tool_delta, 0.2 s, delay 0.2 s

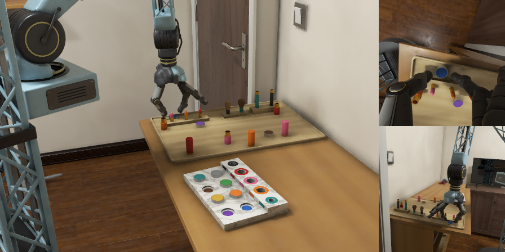R -89 642 1608, 2 100 1, 90 -3 43, 43, tips 0 -34 176, 30 125 157, 0 32 178, -30 124 157. Camera 690, -2 41 91, 100 4 0

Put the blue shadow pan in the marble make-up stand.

R499500518500500500490t500505500i500500500m500495500r500500500
